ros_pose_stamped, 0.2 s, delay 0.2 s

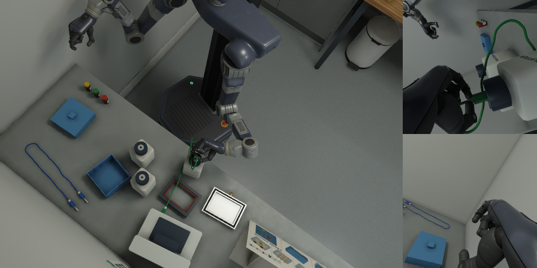R 530 -230 333, 43 28 -86, 87 14 48, 36, tips 15 12 112, 15 82 113, 6 43 74, -10 40 66, -21 39 59. L 403 386 198, 94 0 -35, -3 100 -9, 0, tips 16 -36 106, 20 -53 107, 7 -45 63, -10 -42 56, -22 -42 51. Base. Camera 743 655 1652, -28 -21 -94, -79 60 10
right_pose: {position: {x: 0.5295, y: -0.2300, z: 0.3328}, orientation: {x: 0.605, y: 0.750, z: 0.255, w: 0.081}}
right_gripper: {position: 0.0359}
right_thumb: {thumb_x: 0.0151, thumb_y: 0.0115, thumb_z: 0.1115}
right_index: {index_x: 0.0149, index_y: 0.0817, index_z: 0.1126}
right_middle: {middle_x: 0.0061, middle_y: 0.0433, middle_z: 0.0744}
right_ring: {ring_x: -0.0102, ring_y: 0.0404, ring_z: 0.0658}
right_little: {little_x: -0.0212, little_y: 0.0392, little_z: 0.0593}
left_pose: {position: {x: 0.4031, y: 0.3863, z: 0.1983}, orientation: {x: -0.037, y: 0.820, z: -0.028, w: 0.571}}
left_gripper: {position: 0.0000}
left_thumb: {thumb_x: 0.0156, thumb_y: -0.0359, thumb_z: 0.1059}
left_index: {index_x: 0.0197, index_y: -0.0534, index_z: 0.1070}
left_middle: {middle_x: 0.0067, middle_y: -0.0447, middle_z: 0.0629}
left_ring: {ring_x: -0.0097, ring_y: -0.0423, ring_z: 0.0559}
left_little: {little_x: -0.0219, little_y: -0.0418, little_z: 0.0509}
base: {forward: 0.0000, left: 0.0000, turn_left: 0.000}

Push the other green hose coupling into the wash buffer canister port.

right_pose: {position: {x: 0.5296, y: -0.2300, z: 0.3332}, orientation: {x: 0.605, y: 0.750, z: 0.255, w: 0.081}}
left_pose: {position: {x: 0.4049, y: 0.3862, z: 0.1990}, orientation: {x: -0.037, y: 0.819, z: -0.024, w: 0.572}}
left_thumb: {thumb_x: 0.0182, thumb_y: -0.0419, thumb_z: 0.1024}
left_index: {index_x: 0.0203, index_y: -0.0494, index_z: 0.1036}
left_middle: {middle_x: 0.0067, middle_y: -0.0442, middle_z: 0.0659}
left_ring: {ring_x: -0.0102, ring_y: -0.0423, ring_z: 0.0584}
left_little: {little_x: -0.0212, little_y: -0.0409, little_z: 0.0517}
base: {forward: 0.0001, left: 0.0000, turn_left: 0.000}
